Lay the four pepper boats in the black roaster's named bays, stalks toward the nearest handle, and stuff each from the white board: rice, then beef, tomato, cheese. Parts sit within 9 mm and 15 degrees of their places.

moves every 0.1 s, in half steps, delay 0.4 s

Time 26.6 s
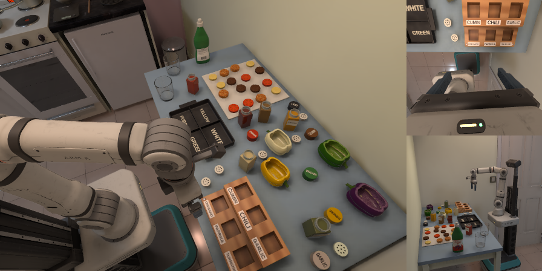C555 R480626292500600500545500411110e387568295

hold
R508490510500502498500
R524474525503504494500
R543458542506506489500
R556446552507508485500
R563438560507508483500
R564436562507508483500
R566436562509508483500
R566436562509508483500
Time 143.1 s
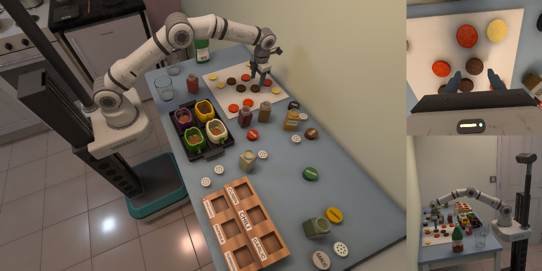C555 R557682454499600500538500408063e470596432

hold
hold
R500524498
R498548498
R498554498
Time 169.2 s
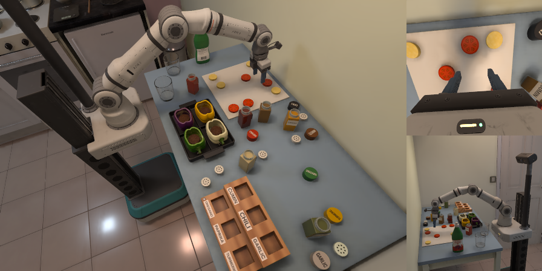C555 R565678459513599505537500407063e470596433

hold
R498498500502500498500
R500500500
hold
hold
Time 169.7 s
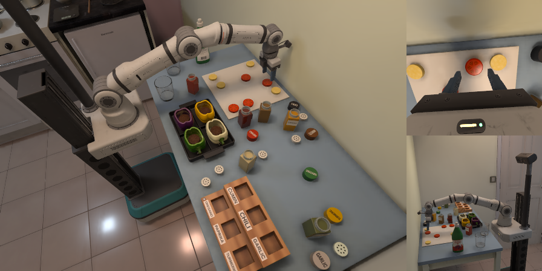C555 R574681464514599505537500407063e476611436

hold
R504530501
R508560503
R510566504
R508544503
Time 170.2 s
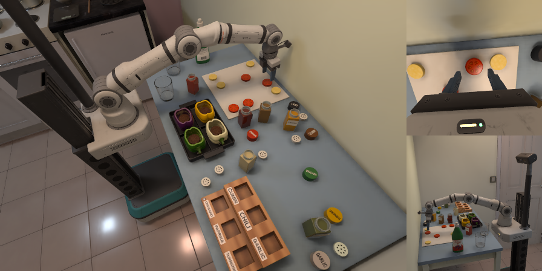C555 R573681464514599506537500407063e476610436

R502520500
R500506500
R500502500
hold
R500500500500500500488
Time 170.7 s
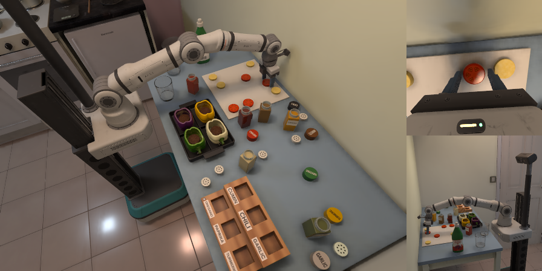C555 R575693464514599506537500407063e478616437

R500498500
hold
hold
hold
hold
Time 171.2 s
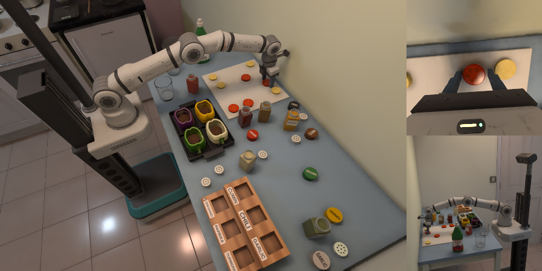C555 R575694464514599506537500407062e479617437

R498474500
R494450497
R471442483
R439454463
R416464449
R404472443
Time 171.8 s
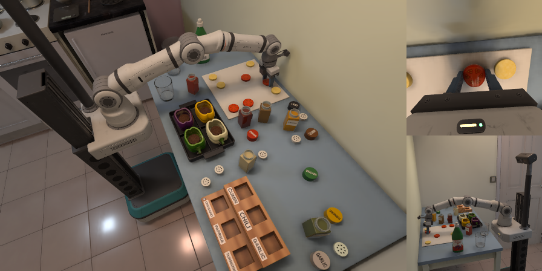C555 R575692464514599506537500407051e478617437

R401478440
R401478440
R401478440
R401480440
R400484442
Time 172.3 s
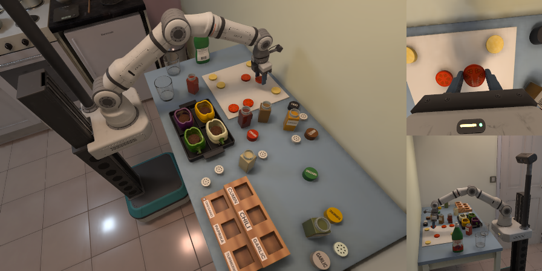C555 R560681455515599506537500407051e467590431

R401484440
R401484440
R401484440
R400486442
R401490440
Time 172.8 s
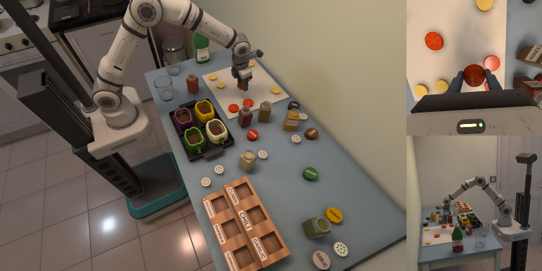C555 R535676440515599506537500407051e448568422

R401498440
R405506441
R418512449
R434514460
R463510477
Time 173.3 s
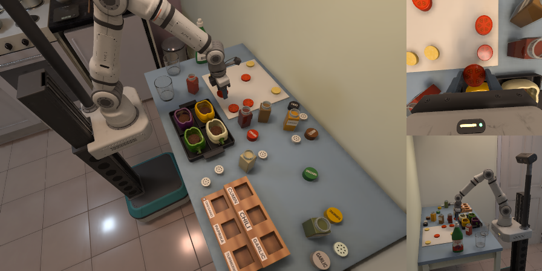C555 R509672424515599506537500407051e428555415

R487504492
hold
hold
hold
R498512502
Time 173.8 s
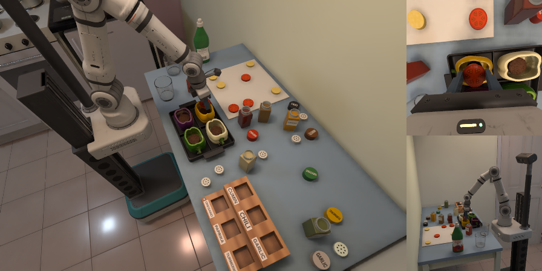C555 R490674412515599506537500407051e416550410

R497526504
R497544504
R500550502
R500536500
R500512500500500500506
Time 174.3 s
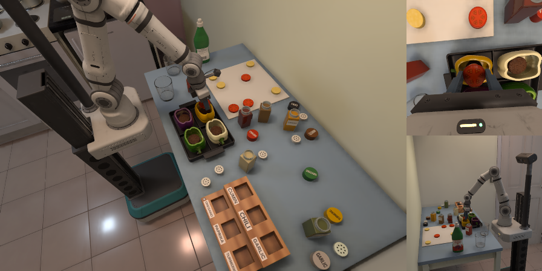C555 R490675413515599506537500407051e416550410

hold
R498498500
hold
hold
hold
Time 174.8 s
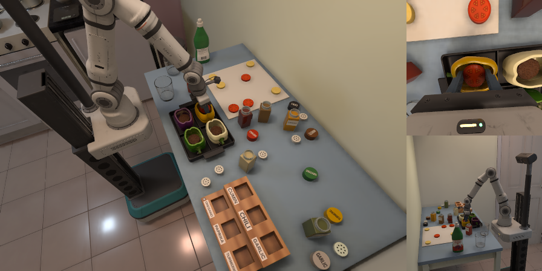C555 R490684413514599506537500407051e423553411

R500480500
R500462500
R500460500
R504472501
R531474509500498502500
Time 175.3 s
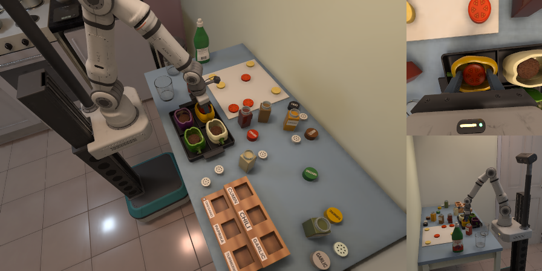C555 R489684413514599506537500407057e423553411

R560470519497496504500
R585476525497494506500
R597486527497492508500
R601500528497492508500
R601508528497492508506
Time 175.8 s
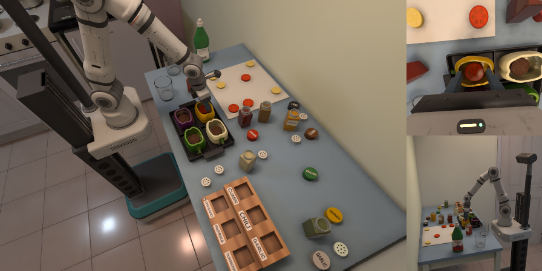C555 R492676414514599506538500407057e418551411

R598514529497492508500
R601518528497492506500
R599520527497492506500
R595524527497492506500
R581528524497492506500
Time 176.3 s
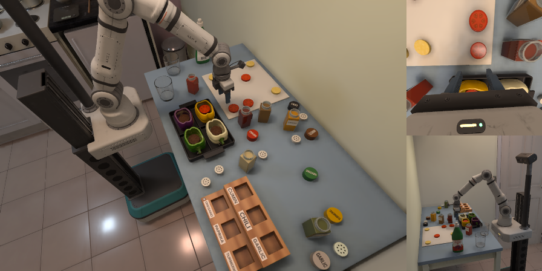C555 R515673421507600503543500410057e436559414

R562530517497494504500
R533520508
hold
hold
hold
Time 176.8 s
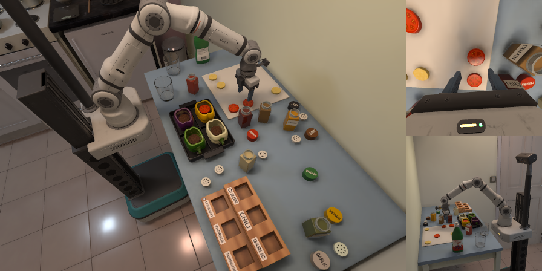C555 R540679428500600501550500413063e458576419

hold
R500532500
R500560500
R500566500
R500544500
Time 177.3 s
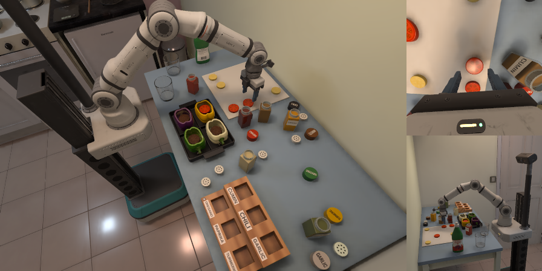C555 R544682429500600500551500414063e461580420

R498522500
hold
hold
R500500500500500500488
hold
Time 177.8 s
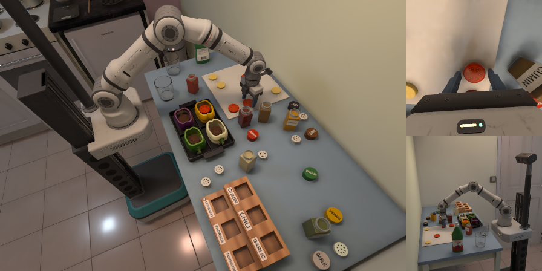C555 R544693429500600500551500414063e465585420

hold
hold
hold
hold
hold
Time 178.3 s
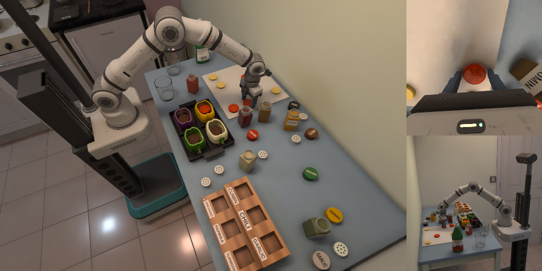C555 R544694429500600500551500414060e466586420

hold
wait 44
R500474500
R494450497
R471440491500502500500
R443446480500504500500
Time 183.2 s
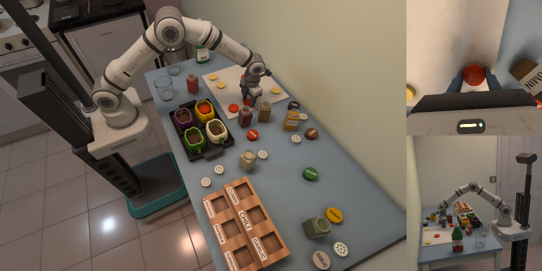C555 R544694429500600500551500414051e466586420

R424452470500504500500
R415458461500506500500
R417462453500506500500
R418462447500506502500
R424466438500506502500
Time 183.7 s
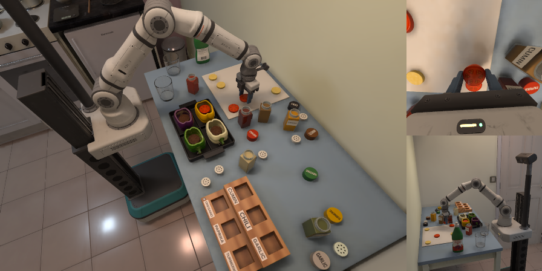C555 R537682426500600500550500413051e459577419

R429472429500506502500
R437486420500506500500
R444498413500506500500
R453506409500506502500
R464508406500506502500
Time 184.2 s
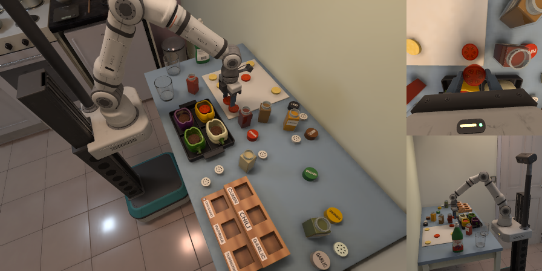C555 R516673412500600500545500411051e441562412

R474514416498506502500
R481514434498504500500
R490510464
R496504485
hold
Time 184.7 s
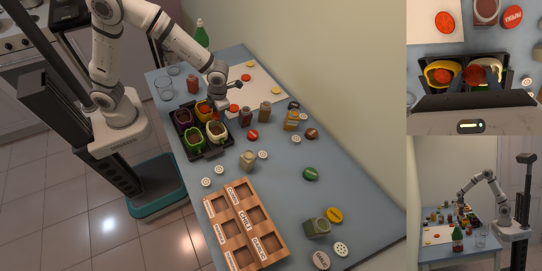C555 R504673389500600501540501408051e431557404

hold
hold
R498512500
R498526498500502500500
R498544498
R500550498
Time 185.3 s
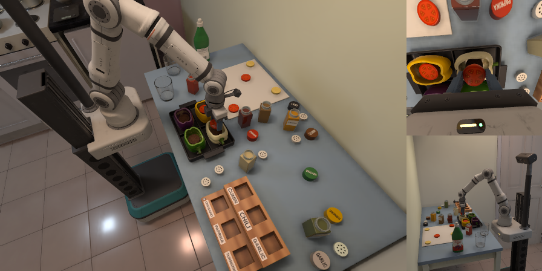C555 R502675383500600500539500408051e431557400

R498536500
R498512500500500500505
hold
R500498500
hold
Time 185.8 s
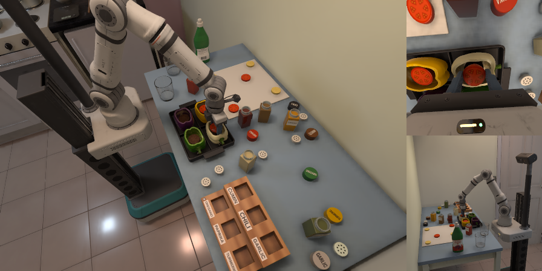C555 R501683382500600500538500408051e436560399

hold
hold
R500480500
R500462500
R500460500
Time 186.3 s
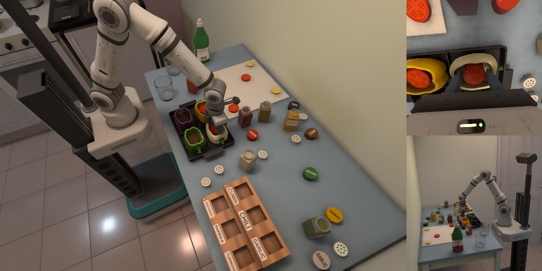C555 R501684382500600500538500408056e437560398

R499470506
R504474533
R510472569
R514478596
R518486605
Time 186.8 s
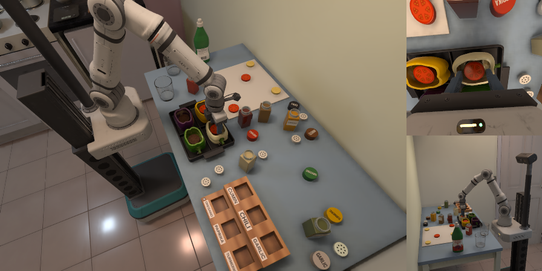C555 R501679382500600500538500408056e433558399

R524492606
R528496608500498500507
R532500607
R536502606502500500500
R541506603
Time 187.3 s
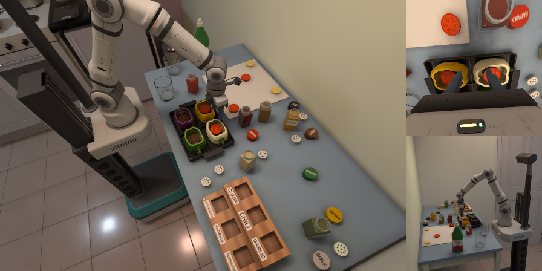C555 R505673402500600499538499408056e432557409

R543508601
R548508600
R552508596
R557510595
R561512592
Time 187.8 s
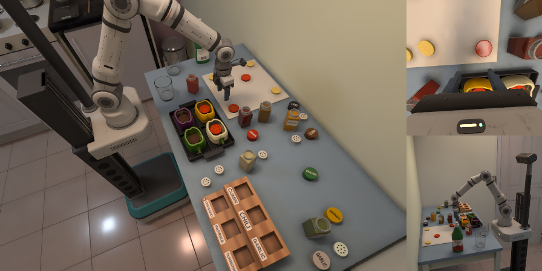C555 R514673430500600500538500408063e439562420

R565512591
R568512587
R570512585
R571514579
R564520566
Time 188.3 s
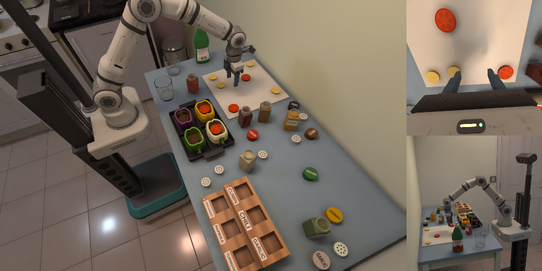C555 R527676452500600500538500408063e449570430

R548524549
R528516527
hold
hold
hold
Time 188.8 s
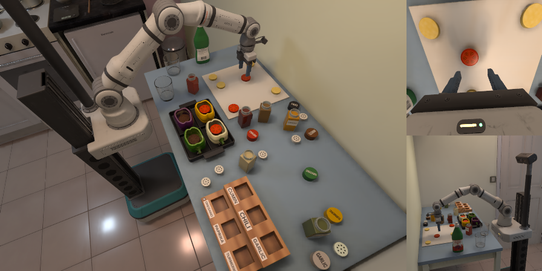C555 R544680473499600500538500408063e463589441

hold
R498534500
R498562500
R498566500
R500544500
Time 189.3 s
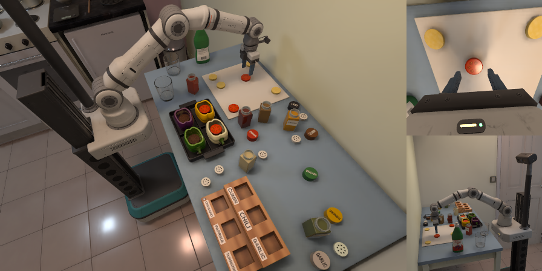C555 R548682477500600500538500408063e465594444

R498522500
hold
R500502500
R500500500500498500488
hold
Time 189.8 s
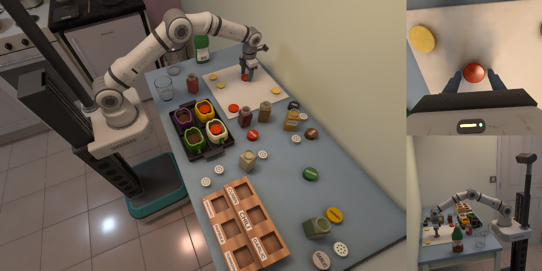C555 R547693477500600500538500408063e468598445

hold
hold
hold
hold
hold
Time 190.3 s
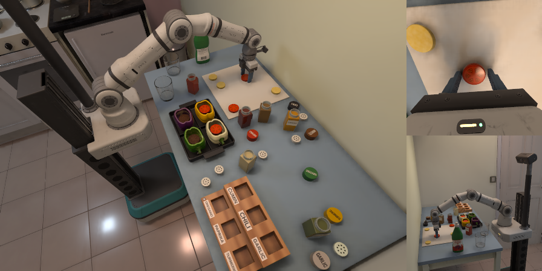C555 R547694477500600500539500408060e468599445

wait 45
R500474500
R495450495
R474442475
R447452452
R428462435
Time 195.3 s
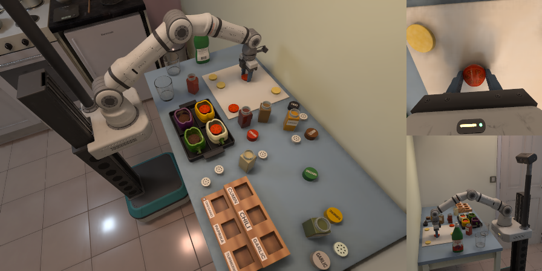C555 R547694477500600500539500408051e468599445

R417468429
R413472426
R414472424
R416474422
R416474422
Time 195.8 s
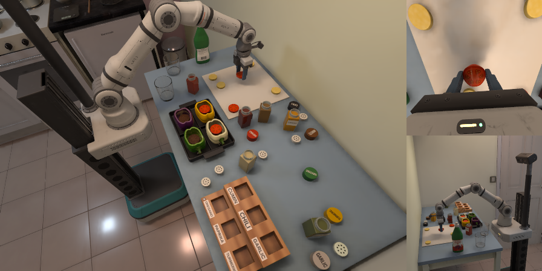C555 R536682467500600500539500408051e459584439

R414476424
R414478424
R414482424
R416486422
R414494422
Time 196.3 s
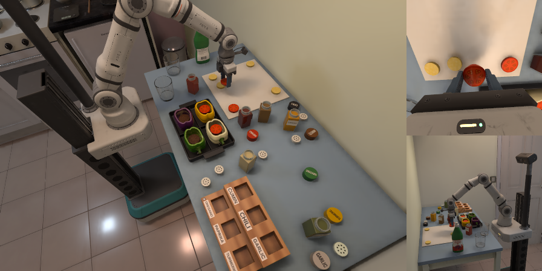C555 R514675447500600501539500408051e442565427

R414500422
R414502422
R414504422
R414506422
R416508424
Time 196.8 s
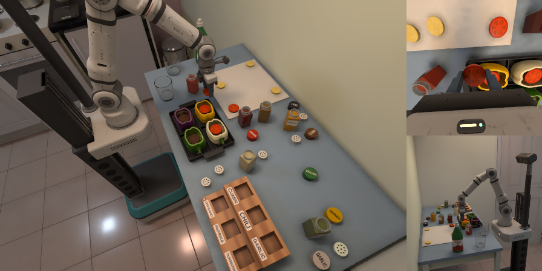C555 R492672427500600501539500408051e424553417

R426510434
R442512449
R469510470
hold
hold
